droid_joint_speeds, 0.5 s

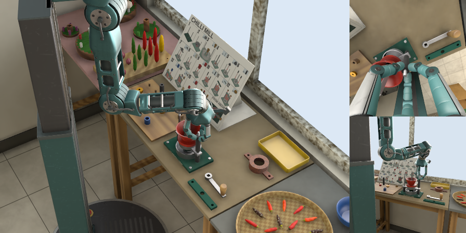R joints 21 -6 111 40 -93 111, 366 -32 147, 0 2 -100, -59 -81 -2, 13, tips 0 -17 152, 8 5 152, -15 8 152. Torso joints 789. Base. Camera 38 -1448 1590, 12 72 -68, 99 -17 0

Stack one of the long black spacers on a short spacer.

[0.00, -0.01, -0.05, 0.00, 0.04, -0.03, 0.87, 0.000, -0.024, 0.009, 0.022, 0.013, 0.010, -0.029, 0.013, 0.012, 0.000, 0.000, 0.000, 0.000]
